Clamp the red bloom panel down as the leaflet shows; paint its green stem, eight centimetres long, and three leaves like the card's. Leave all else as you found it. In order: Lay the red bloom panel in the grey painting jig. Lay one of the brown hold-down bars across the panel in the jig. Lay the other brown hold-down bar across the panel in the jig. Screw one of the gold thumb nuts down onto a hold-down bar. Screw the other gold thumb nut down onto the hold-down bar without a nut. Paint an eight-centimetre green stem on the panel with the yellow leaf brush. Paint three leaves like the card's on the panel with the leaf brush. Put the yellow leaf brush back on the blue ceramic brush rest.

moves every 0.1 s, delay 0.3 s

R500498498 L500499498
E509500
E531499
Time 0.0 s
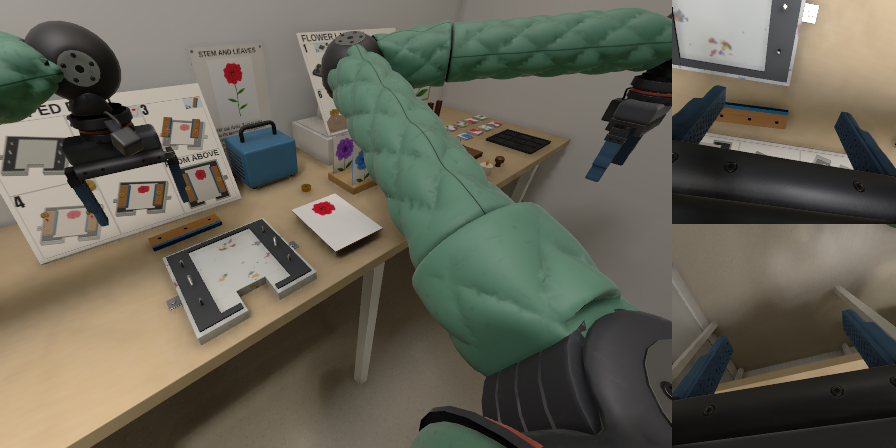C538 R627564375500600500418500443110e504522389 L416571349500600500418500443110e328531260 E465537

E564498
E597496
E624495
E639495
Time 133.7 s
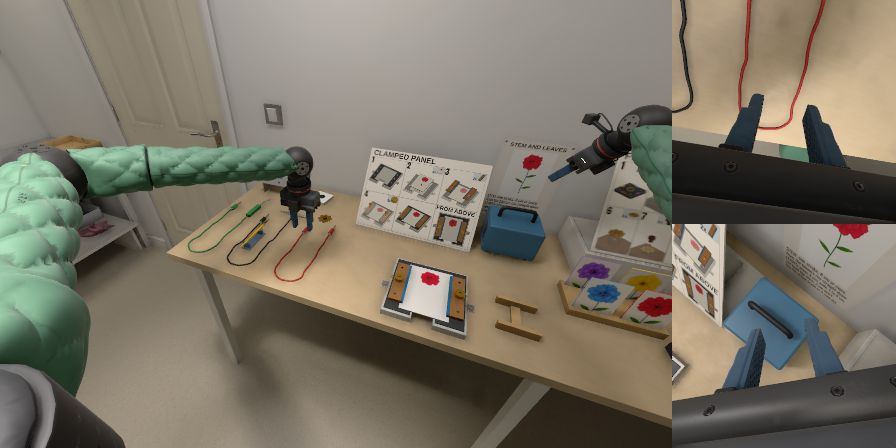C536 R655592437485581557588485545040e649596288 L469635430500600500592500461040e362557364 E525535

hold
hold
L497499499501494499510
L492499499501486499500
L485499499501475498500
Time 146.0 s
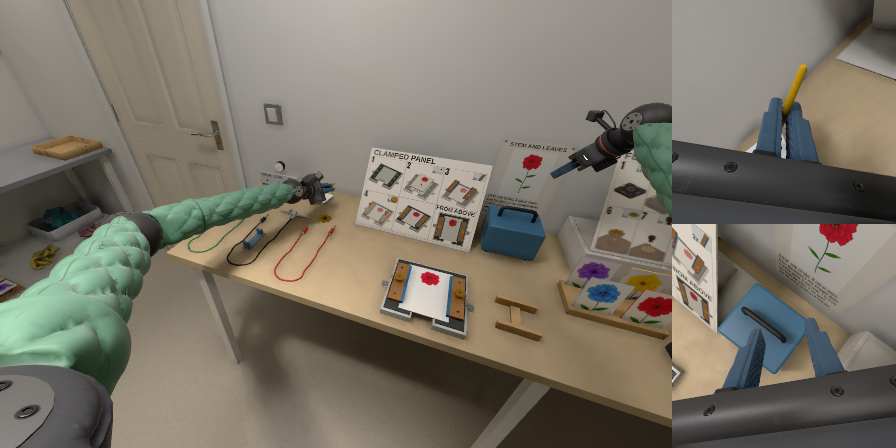C536 R657591438486580559589484543040e649595288 L492641508565530569533571438006e382596369 E525535

hold
L502495497
L502490497
L502484496
L504476491500501500500
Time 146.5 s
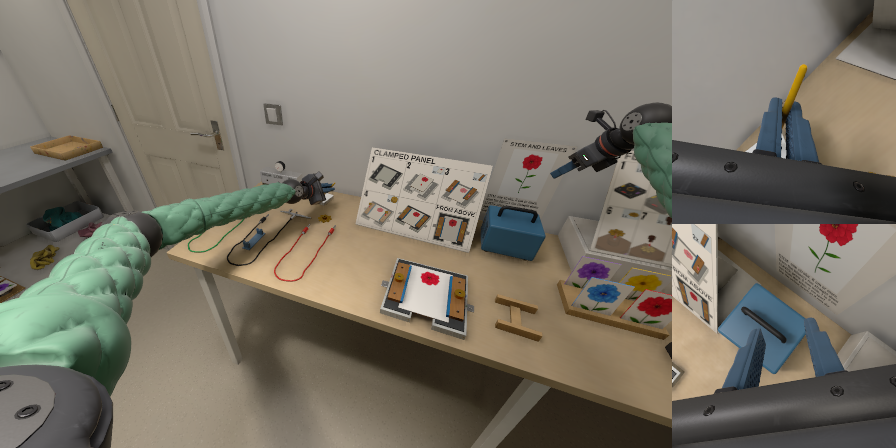C536 R657591438486580559589484543040e649594288 L492641508565530569533571438006e382596369 E525535

L507472484500503500500
L515471471500506500500e495494499
L521475458501508500500e492496497
L527478446501511500500e490504493
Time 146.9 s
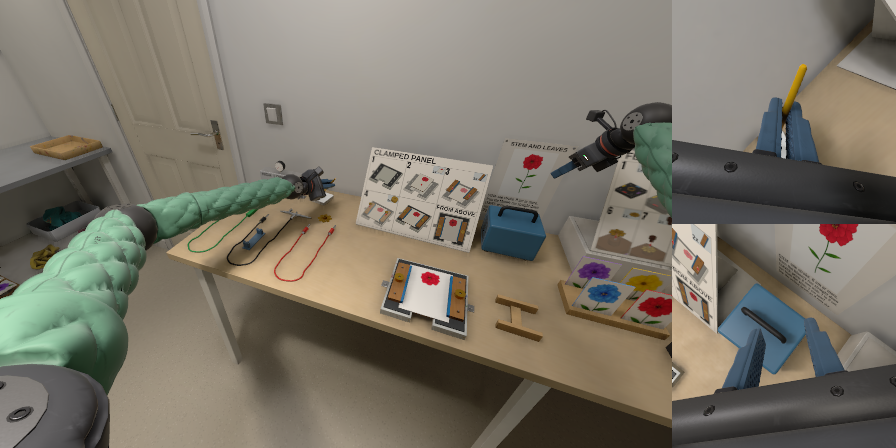C536 R657591438486580559589484543040e649594288 L492634507566530568533570437006e380592369 E525535

L530483439500513500500e491513491
L532487435500514499500e493517491
L532487436501514499500
L533490435500514499500
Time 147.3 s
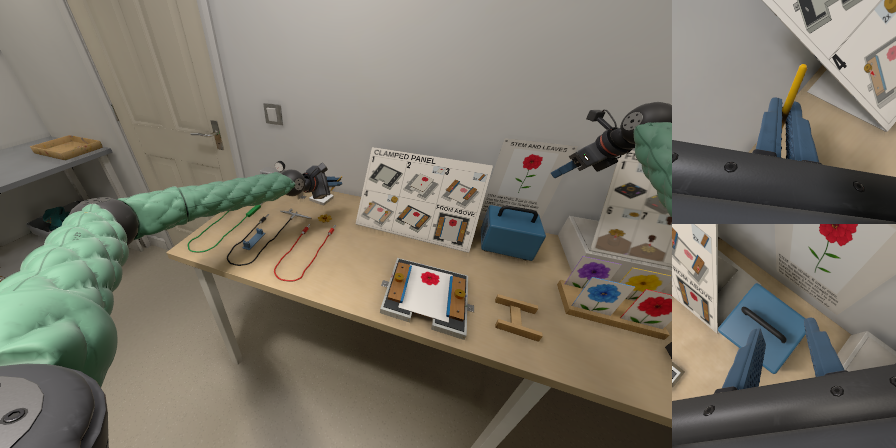C536 R657591438486580559589484543040e649594288 L499626493573530561526571435006e373586367 E525535

L533492435500514499500
L532494434500514499500
L532495434500514499500
L532496433500514499500e507520498
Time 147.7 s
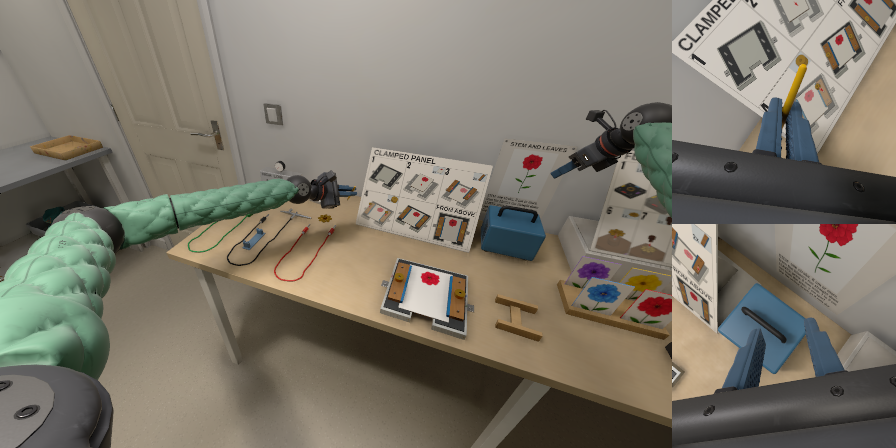C536 R657591438486580559589484543040e649594288 L514622464585529544512571430006e367589362 E525535

L532497434500515499500e509521499
L532499434500515499500e511521500
L531500435500514499500e513522501
L530502436500514499500e515522502
